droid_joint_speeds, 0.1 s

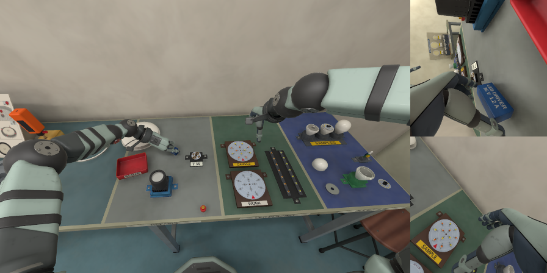R joints 155 29 31 115 41 -6 -15, 516 -204 1072, 0 0 -100, 100 0 0, 81, tips 13 -10 103, 18 89 104, 3 90 105, -11 90 102. L joints 101 27 35 62 -17 -53 -143, 609 125 887, 49 -38 -79, 61 79 0, 57, tips 12 8 104, 12 -86 105, 5 -37 62, -9 -34 56. Torso joints 722. Base. Camera 135 -5 1455, 68 -5 -73, -7 -100 0

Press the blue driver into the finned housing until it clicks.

[0.00, 0.00, 0.00, 0.00, 0.00, 0.00, 0.00, 0.00, 0.000, 0.000, 0.000, 0.000, 0.000, 0.000, 0.000, 0.000, 0.000, 0.000, 0.000, 0.000, -0.12, -0.04, 0.01, -0.09, -0.04, 0.01, -0.02, 0.29, 0.000, 0.000, 0.000, 0.000, 0.000, 0.000, 0.000, 0.000, 0.000, 0.000, 0.000, 0.000, 0.000, 0.000, 0.000, 0.00]
